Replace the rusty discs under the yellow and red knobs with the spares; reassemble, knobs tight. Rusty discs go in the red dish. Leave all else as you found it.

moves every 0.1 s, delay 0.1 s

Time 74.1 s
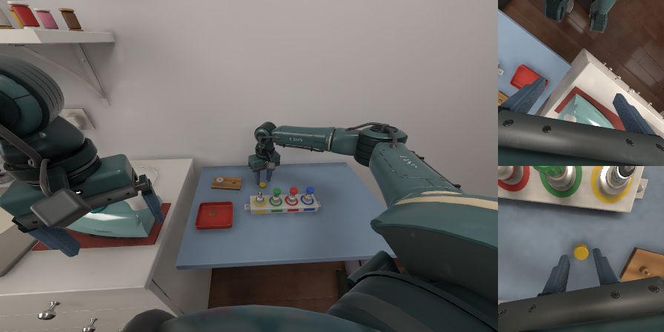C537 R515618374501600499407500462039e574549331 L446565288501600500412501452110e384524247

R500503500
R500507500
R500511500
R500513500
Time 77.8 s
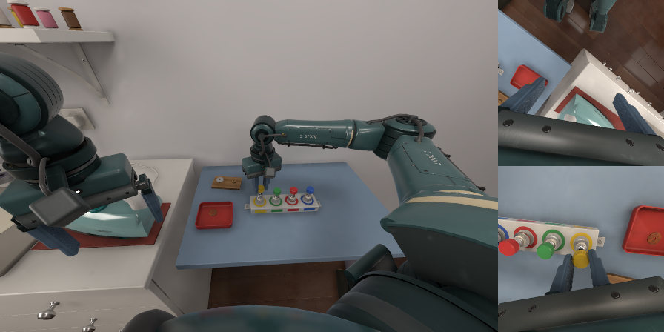C537 R510602348501600499407500462025e582543328 L446564288501600500412501452110e384524247

R500504499
R499505500
R499505500
R500504500
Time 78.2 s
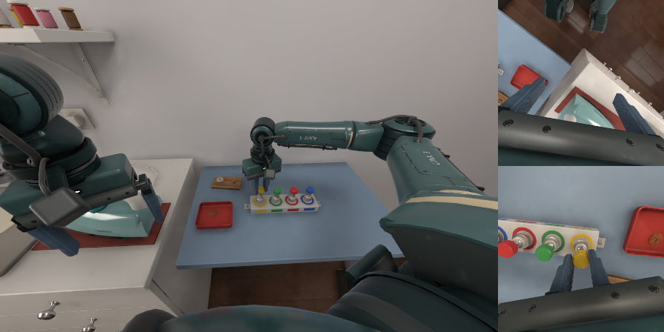C537 R510604348501600499407500462025e582544328 L446564288501600500412501452110e384524247

R500504500
R500503500
hold
hold
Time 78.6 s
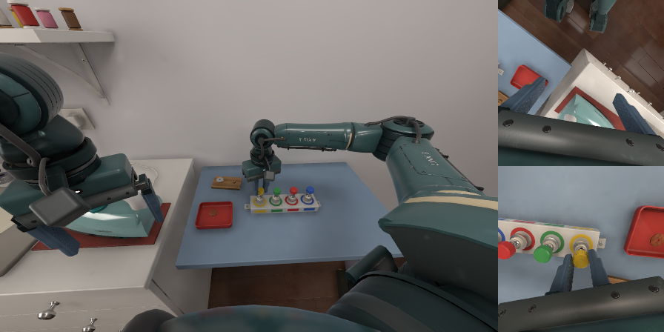C537 R510605348501600499407500462025e582544328 L446564288501600500412501452110e384524247

R500502500500522500500
R500502500500544500500
R500502500500554500500
R500502500501554500500
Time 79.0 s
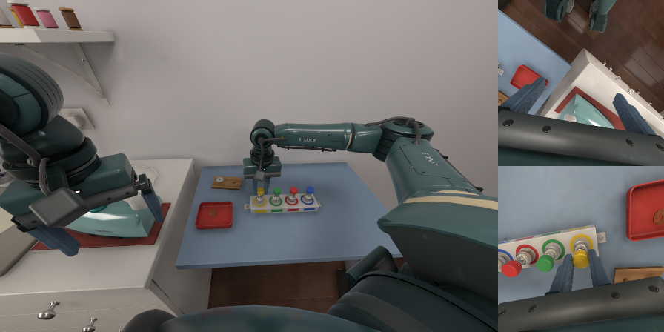C537 R510605348501600499400501500025e582545328 L446564288501600500412501452110e384524247

R500502500501555500500e500499500
R500502500500555500500
R500502500500555500500
R500502500500555500500
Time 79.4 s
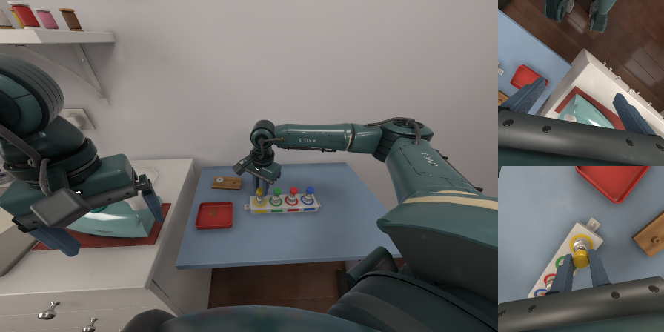C537 R510605348501600499429501570025e582545328 L446565288501600500412501452110e384524247

R500502500500555500500
R500502500501555500500
R500502500501555500500e500499500
R500502500500555500500
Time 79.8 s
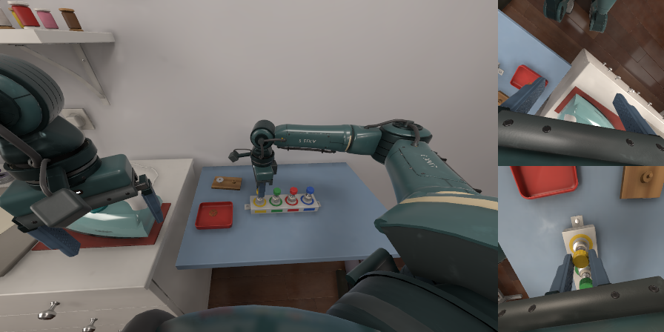C537 R510605348501600499499501600025e582546328 L446565288501600500412501452110e384524247

R500502500500555500500
R500502500501555500500
R500502500501554500500
R500502500501554500500e500500500
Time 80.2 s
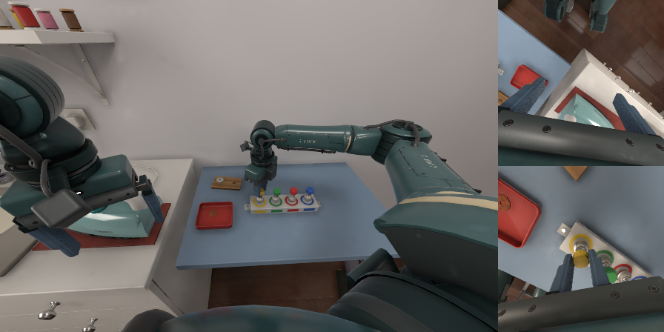C537 R512604348500600499570500572025e583544328 L447563289501600500412501453110e385522248

R500502500500555500500
R500502500500553500500
R500502500500540500500
R500502500500527500500
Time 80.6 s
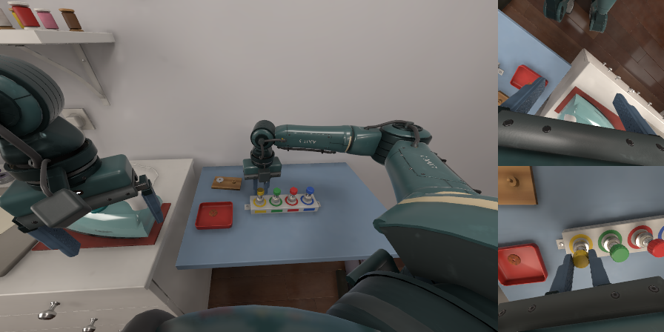C537 R512604348500600499600500505025e583545328 L447563289501600500412501453110e385522248

R500502500500520500500
R500502500500519500500
R500502500500519500500
R500502500500521500500e498497501
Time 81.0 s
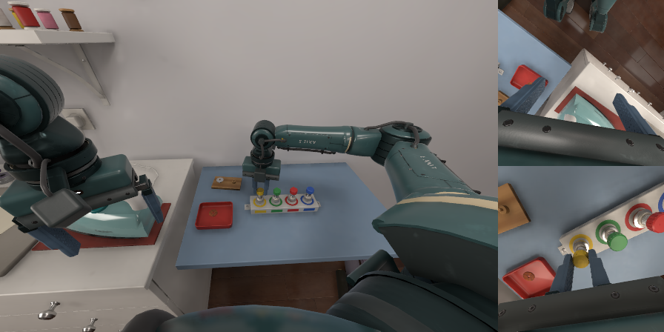C537 R512604348500600499597500476025e583545328 L447563289501600500412501453110e385522248

R500502500500532500500
R500502500500545500500
R500502500500553500500
R500502500500555500500
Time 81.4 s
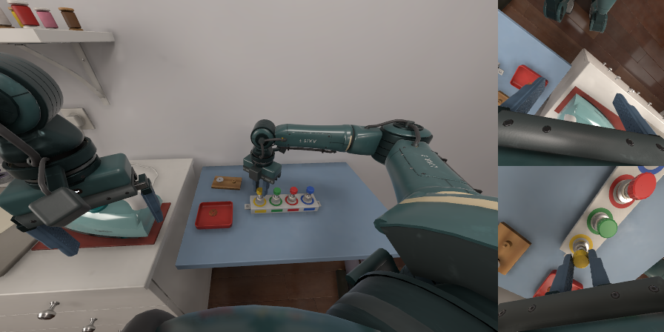C537 R510605348500600499573499432025e582546328 L446564288501600500412501452110e384524247

R500502500500555499500
R500502500500551499500
R500502500500533500500
R500502500500514500500
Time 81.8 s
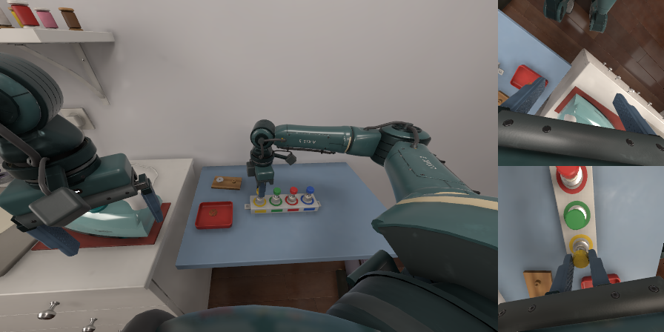C537 R510605348501600499509499400025e582547328 L446564288501600500412501452110e384524247

hold
hold
R500501500500500500510
R500500500500496500507
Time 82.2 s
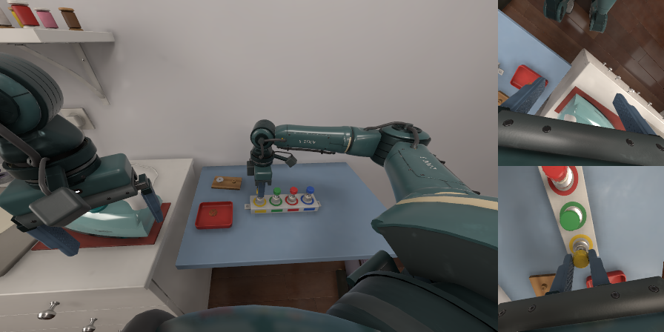C537 R510605348501600499504499400025e582548328 L446564288501600500412501452110e384524247

R499500500500477500500e501497500
R500499500500456500500
R500499500500445500500
R500500500500442500500
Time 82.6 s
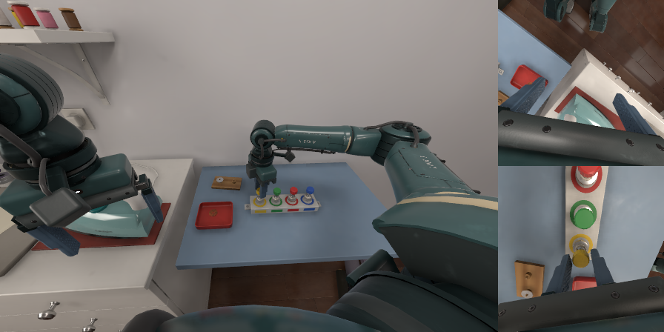C537 R510605348501600499544499410032e582547328 L446565288501600500412501452110e384524247

R500500500500442500500e501496500
R500500500500442500500
R500500500500442500500
R500500500500442500500
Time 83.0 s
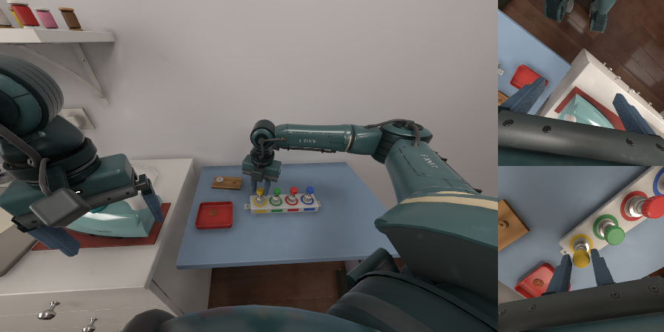C537 R510605348500600499596499472032e582546328 L446565288501600500412501452110e384524247

R500500500500442500500
R500500500500442500500
R500500500500442500500e500498500
R500500500500442500500
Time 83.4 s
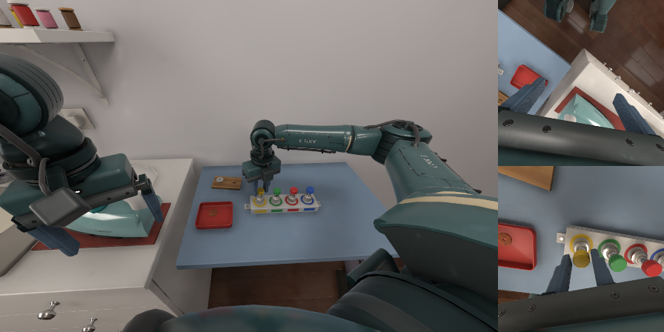C537 R510605348500600499585500553032e582546328 L446565288501600500412501452110e384524247

R500500500500443500500
R500501500500442500500
R500500500500442500500e501496500
R500500500500442500500
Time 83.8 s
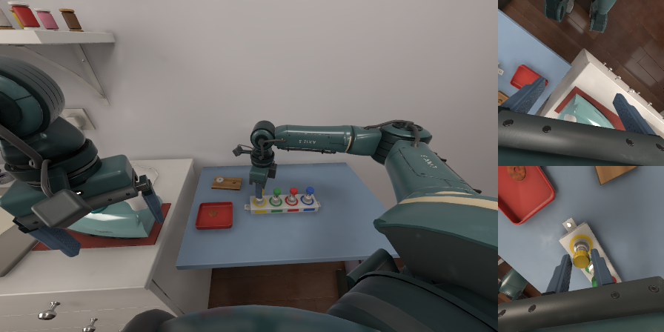C537 R512604348500600500519500598032e583545328 L447563289501600500412501453110e385522248

R500499500500442500500
R500500500499442499500
R500500500500442499500
R500501500500442500500
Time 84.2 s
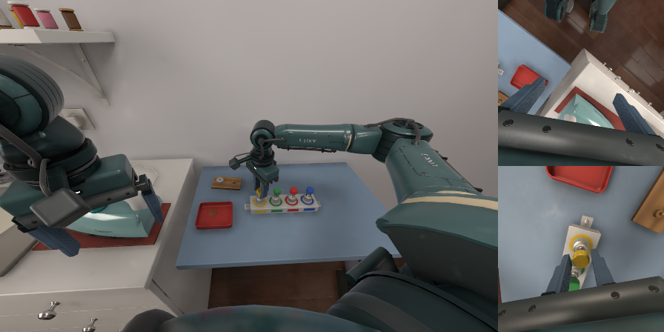C537 R510606348501600499440501580032e582545328 L446565288501600500412501452110e384524247

R500500500499442500500
R500500500499443500500e501497500
R500500500500442500500
R500500500500446500500
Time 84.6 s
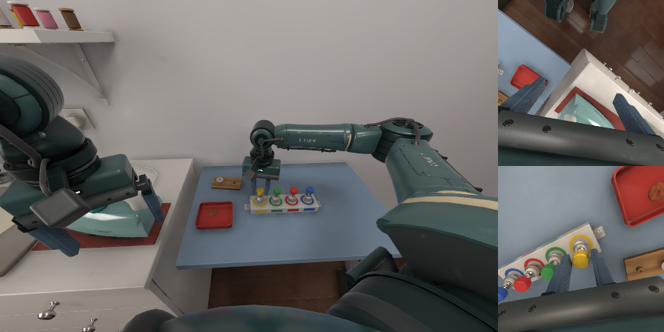C537 R510606348501600499400501509032e582545328 L446565288501600500412501452110e384524247

R500500500500465500500
hold
R500500500500498500500
R500500500500500500485
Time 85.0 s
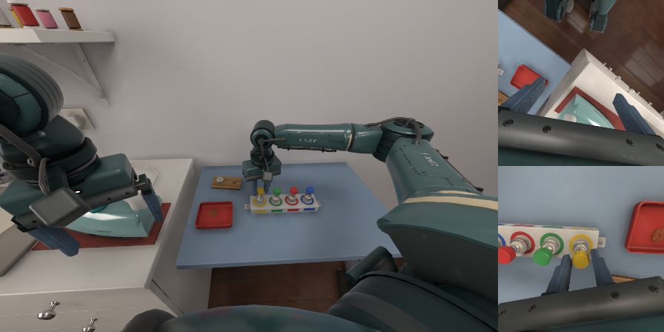C537 R510606348501600499405500468032e582545328 L446565288501600500412501452110e384524247

hold
hold
hold
R500500500500504500500
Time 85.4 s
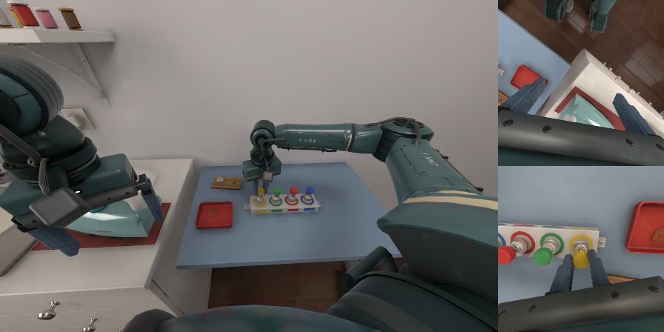C537 R510606348501600499405500468025e582545328 L446565288501600500412501452110e384524247

R500500500500523500491
R500500500500545500500
R500500500500556500500e500499500
R500500500500557500500
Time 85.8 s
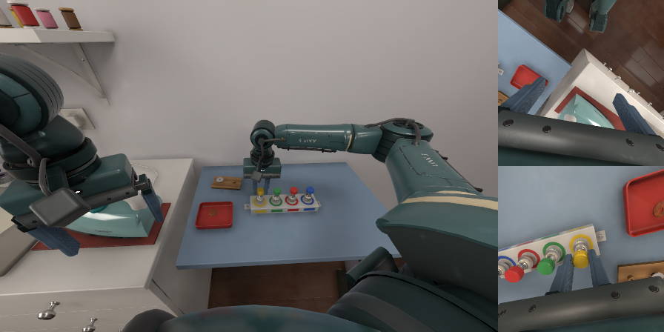C537 R510606348501600499400501510025e582545328 L446565288501600500412501452110e384524247

R500500500500558500500
R500500500500558500500
R500500500501558500500
R500500500501558500500e501497500
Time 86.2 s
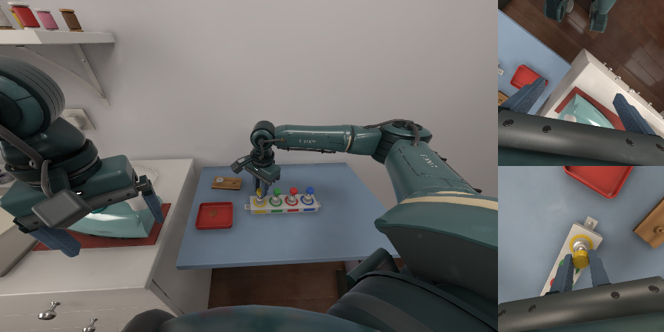C537 R512604348501600499440501580025e583544328 L447563289501600500412501453110e385522248

R500500500500558500500
R500500500501558500500
R500500500501558500500
R500500500501558500500
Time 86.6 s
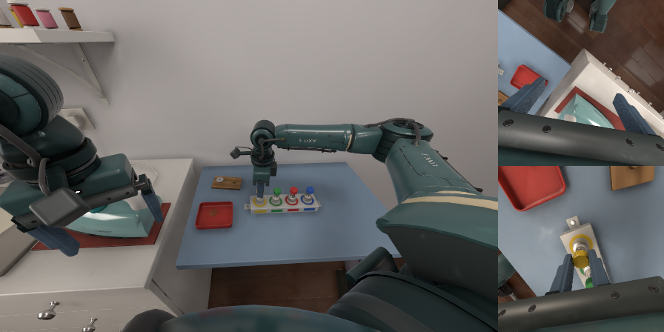C537 R510606348500600499519501598025e582545328 L446565288501600500412501452110e384524247

R500500500501558500500
R500500500501558500500
R500500500501558500500e500499500
R500500500500558500500
